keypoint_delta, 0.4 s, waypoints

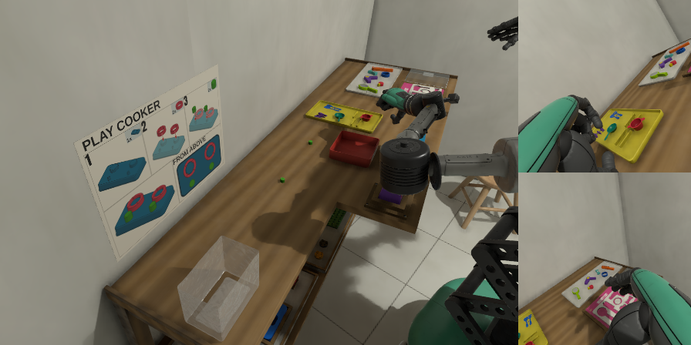R 769 343 1179, -76 64 13, 9 -10 99, 96, tips 15 -12 123, 21 106 124, 4 106 125, -13 107 122, -28 104 102. L 419 543 1065, -15 85 50, 33 52 -79, 21, tips 16 -22 106, 17 -72 107, 7 -43 74, -10 -41 66, -22 -39 59. Base. Camera 650, 0 60 80, 100 0 0

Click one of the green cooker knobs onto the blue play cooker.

R500500500 L339502503500512456479521459t500500500m500499499r500500500l500500500 B500500500
